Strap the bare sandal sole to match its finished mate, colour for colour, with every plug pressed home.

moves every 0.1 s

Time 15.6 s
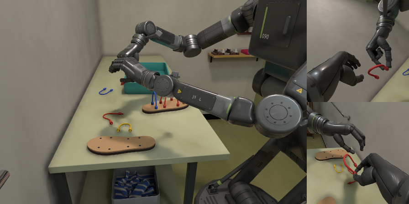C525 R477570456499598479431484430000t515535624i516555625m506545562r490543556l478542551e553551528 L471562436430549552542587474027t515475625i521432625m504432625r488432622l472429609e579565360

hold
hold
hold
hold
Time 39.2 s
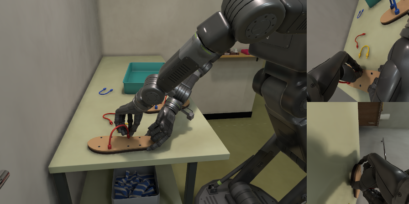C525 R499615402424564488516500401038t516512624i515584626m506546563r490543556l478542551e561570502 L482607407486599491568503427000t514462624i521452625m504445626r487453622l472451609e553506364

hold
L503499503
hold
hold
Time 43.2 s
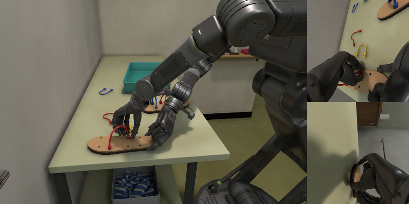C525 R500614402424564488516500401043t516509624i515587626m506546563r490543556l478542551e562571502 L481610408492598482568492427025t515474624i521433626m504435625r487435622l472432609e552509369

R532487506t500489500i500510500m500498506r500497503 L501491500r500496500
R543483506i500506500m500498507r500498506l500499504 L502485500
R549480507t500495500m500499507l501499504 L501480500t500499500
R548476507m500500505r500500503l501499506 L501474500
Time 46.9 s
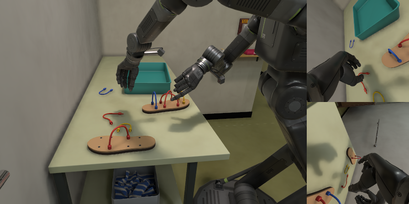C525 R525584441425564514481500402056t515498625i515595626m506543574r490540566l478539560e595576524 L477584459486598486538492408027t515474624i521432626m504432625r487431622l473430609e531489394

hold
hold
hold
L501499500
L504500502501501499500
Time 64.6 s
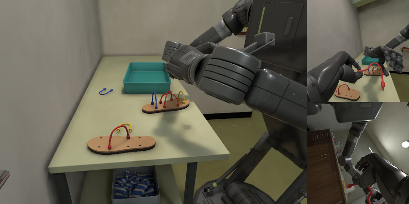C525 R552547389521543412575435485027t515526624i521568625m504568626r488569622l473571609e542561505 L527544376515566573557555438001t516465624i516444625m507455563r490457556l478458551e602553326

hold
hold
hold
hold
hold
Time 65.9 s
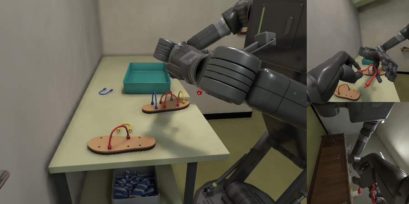C525 R546554386520554419587452489027t516526624i521568625m504568626r488569622l473571609e536555497 L527544376515567573557555438001t516465624i516444625m507455563r490457556l478458551e602553326

R494502493
R496501496
hold
R500499500
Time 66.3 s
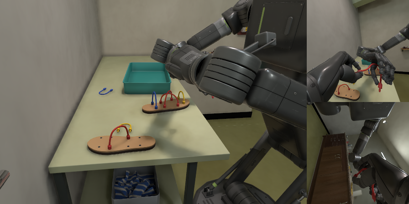C525 R545555384520555419588453489027t515526624i521568625m504568626r488569622l473571609e535554494 L527544376515567573556555438001t516465624i516444625m507455563r490457556l478458551e602553326

hold
hold
hold
Rm500499499
Rt500505500i500496500m500494499r500495500l500495500
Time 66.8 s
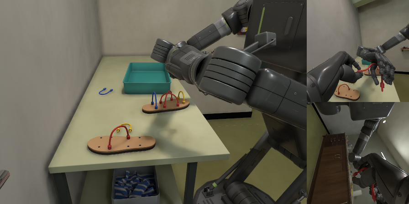C525 R545555384520555419588453489027t515526624i521568625m504567625r488569622l472571609e535554494 L527544376515567573557555438001t516465624i516444625m507455563r490457556l478458551e602553326

Rm500495500
Ri500496500m500496500r500495500l500495500
R500500501t500504500i500496500m500495500r500495500l500494500
Ri500496500m500495500r500495500l500494500
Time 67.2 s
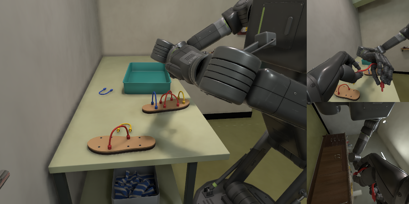C525 R544555384520555419588453489014t515532624i521562625m504560625r488561622l472563610e535554494 L527544376515567573557555438001t516465624i516444625m507455563r490457556l478458551e602553326

R501500500t500504500i500495500m500495500r500495500l500494500
Rt500504500i500495500m500495500r500495500l500494500
Rt500504500i500495500m500495500r500495500l500494500
Rt500504500i500495500m500495500r500495500l500495500
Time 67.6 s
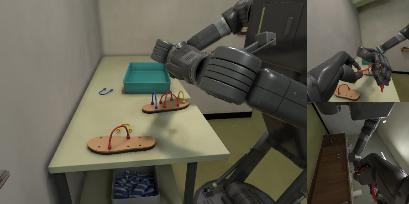C525 R545555383520555419587453489005t515535625i521556625m504555626r488555622l472555610e535555494 L527544376515567573556555438001t516465624i516444625m507455563r490457556l478458551e602553326

Rt500499500i500495500m500500499r500495500
Rt500501500i500496500m500498499r500496500l501498500
Rt500503499i500500499l500498500
Rt500502500i500502500m500499501r500502500l500501500
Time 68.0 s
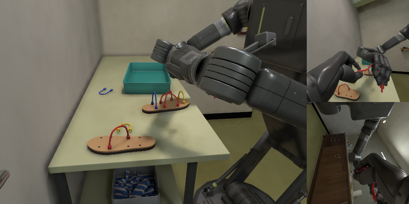C525 R545555384520555419588453489003t515536625i521553625m504554626r488551622l472552610e535555494 L527544376515567573556555438001t516465624i516444625m507455563r490457556l478458551e602553326

Rt500499500i500503500m500501501r500504500l500502500
Rt500498500i500503500m500502500r500504500l500503500
R501499500t500497500i500503500m500503500r500504500l500503500
Rt500497500i500505500m500505500r500505500l500505500
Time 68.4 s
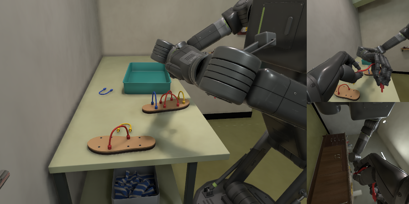C525 R545555383520555419587453489009t515533625i521557625m504557626r488556622l472556610e535555494 L527544376515567573556555438001t516465624i516444625m507455563r490457556l478458551e602553326

Ri500505501m500505500r500506500l500505500
R500500501t500500499i500503500m500503499l500506500
Rt500501500l500505500
Rr500501500
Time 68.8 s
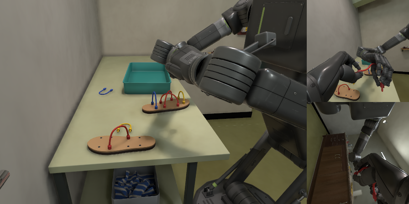C525 R544556383520555419588453489013t515533625i521560625m504561625r488561622l472563610e535555493 L527544376515567573556555438001t516465624i516444625m507455563r490457556l478458551e602553326

Lt502492498i502509497
Rt500502500i500499500m500499500r500499500l500498500
Rt500507500i500495500m500495500r500495500l500494500
R500499500r500495500l500494500
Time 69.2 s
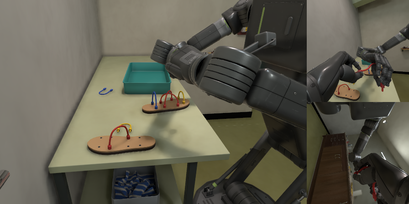C525 R544556383520555419588453489007t515536625i521558626m504558626r488558622l472559610e535555493 L527544376515567573556555438001t517465625i517444625m507455563r490457556l478458551e602553326

Rt500506500i500495500m500495500r500495500l501493500
Rt500504498i500499499m501499499r500494500
Rt501512496i499495498m501497498
Rt502519492i499492496m501495497
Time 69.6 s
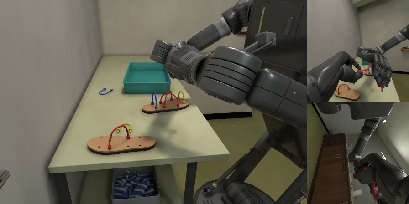C525 R544556383520555419588453489004t515538625i521557625m504558626r488552622l473554610e535555493 L527544376515567573557555438001t517465625i517444625m507455563r490457556l478458551e602553326

Rt502521492i499489496m500493497
Rt501518493
Rt500512496i500492498m500494498
Ri500492497
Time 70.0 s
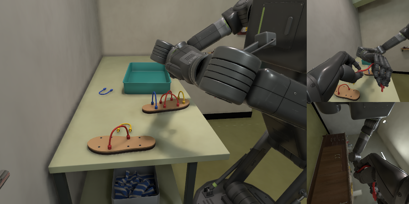C525 R544556383520555419588453489003t516540624i521557626m503558626r488551622l473554610e535555493 L527544376515567573556555438001t517465625i517444625m507455563r490457556l478458551e602553326

Rm501494497
hold
hold
R497500502499501502500 L498500503501498499500
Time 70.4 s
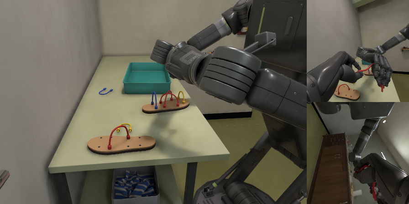C525 R544556383520555419588453489003t516539624i522556625m504558625r488551622l473554610e535555493 L527544376515566573557555438001t517465625i517444625m507455563r490457556l478458551e602553326

R493502504498502503500 L494501505502497497500
R487506506497505505500 L488504509504494494500
R482508508495507507500e503502514 L483505512506492491500
R478509510494508509500 L480507515507490489500
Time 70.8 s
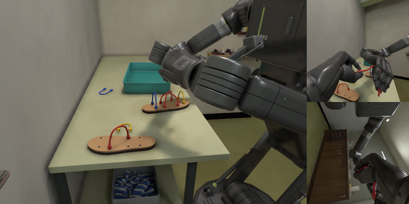C525 R539558384512553416589458486003t516539624i522556625m504558625r488551622l473554610e536555496 L523545379515562577564553445001t517465625i517444625m507455563r490457556l478458551e601555328

R476510511494509509500 L479507515507489489500
R476511510494509509500 L479507515507488489500
R476511509494509509500 L479507515508488489500
R476510509493509509500 L480507515508488489500
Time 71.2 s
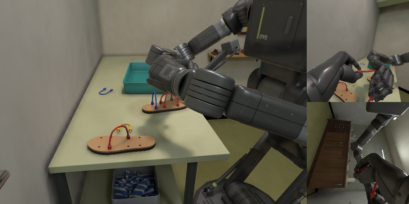C525 R528562388494545411592468478003t516539624i522556625m504558625r488551622l473554610e538558502 L513548385511550586580546463001t516465625i517444625m507455563r490457556l478458551e600558332

R475510509494509509500 L480508515508489489500
R474509509494509510500 L480507515507489490500
R474509509494509510500 L479507515507488489500
R474509509494509509500e507507509 L480507515507488489500t504490497i500510496
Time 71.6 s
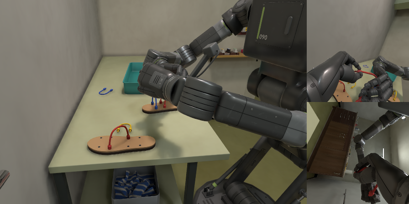C525 R517566391479536409592477469003t516539624i522556625m504558625r488551622l473554610e542561506 L504551391504541591591537479000t515465624i517444625m507455563r490457556l478458551e599561335

R476509509494509508500e507507507 L482507514507489490500t505488497i501512496
R481506507495507507500e505505505 L486505511506492493500t506487496i502513495
R488504504497505505500 L491502508504494495500t506485495i503515494
R494501502 L496500504t506483494i503517493
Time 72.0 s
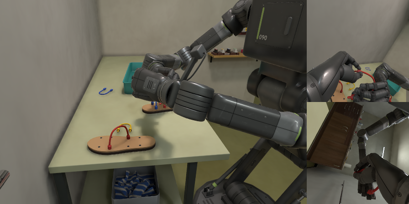C525 R510568393468529410591482463003t516539624i522556625m504558625r488551622l473554610e544563508 L499553395499534594595529491000t515464624i517445625m507455563r490457556l478458551e598563338

R499500500499501501500 L499499502t506482493i503518492
R501499500
Li501519491
Lt507484494i497520490
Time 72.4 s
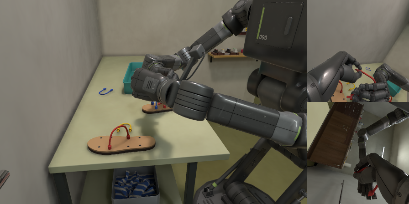C525 R509568393468528409591483462003t516539624i522556625m504558625r488551622l473554610e544563508 L499553395498534594595529491000t513463624i517445625m507455563r490457556l478458551e597563338

Rt500513495i499494498 Lt508489497i498514494r500500501
Li502512495m500500501l501500501
R502499499 L502498500
Lt508485495r500500501
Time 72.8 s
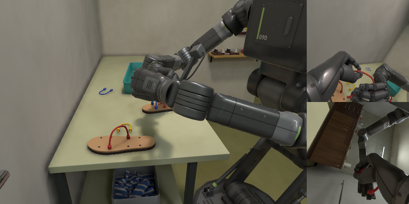C525 R510568393468528410591483462003t515539624i521556625m504558625r488551622l473554610e544563508 L499553395498534594595529491000t515464624i517445625m507455564r490457557l478458551e597563338

Lt508484495i502514495
Lt507483494i502515494
Lt507483494i503518493
Lt505483494i503520492r500500499
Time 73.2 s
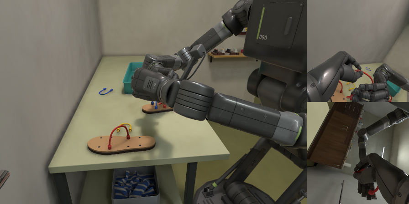C525 R510568393468528409591483462003t515539624i521556625m504558625r488551622l473554610e544563508 L499553394498534594595529491000t519462624i521444626m507455564r490457557l479458552e598562338

hold
Li499522489m500500499r500499499l500500499
Lt498488495i497512494
L501499500500500499500t499486495i500513494
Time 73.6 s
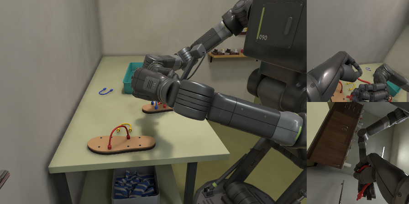C525 R510568393468528409591483462003t516539624i521556625m504558625r488551622l473554610e544563508 L499553395498534594595529491000t515459623i517450624m507455563r490457556l478458551e598563338

Lt501485494
Lt500502501i498497501m500502511r500503510l501503509
Lt499500501i493499501
Lt500500502
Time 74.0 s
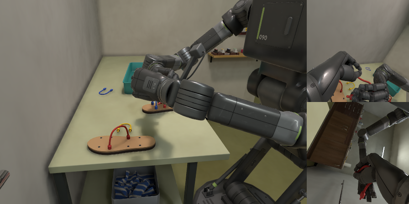C525 R510568393468528409591483462003t516539624i521556625m504558625r488551622l473554610e544563508 L499553394499534594596528491000t514459624i518447626m507457573r490460565l479461559e598562338

Lt501500500i498501499
Lt502495498i500505498m500499499r500500499l500499499
Lt502498499i500502499l500500499
L501499501500500501500t501515502i498485503l500500499
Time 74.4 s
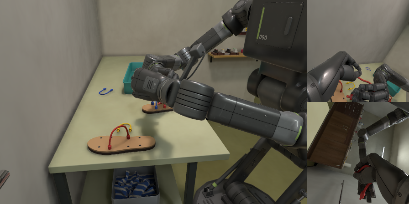C525 R510568393468528409591483462003t516539624i521556625m504558625r488551622l473554610e544563508 L499553394499534594596528491000t513459624i517448625m507456573r490460565l479461559e598562338

Lt502535502i498467502m500500501r500500501l500500501
Lt501539500i499464500
L501498498t500528498i500474498
L501496493t500515498i500485498
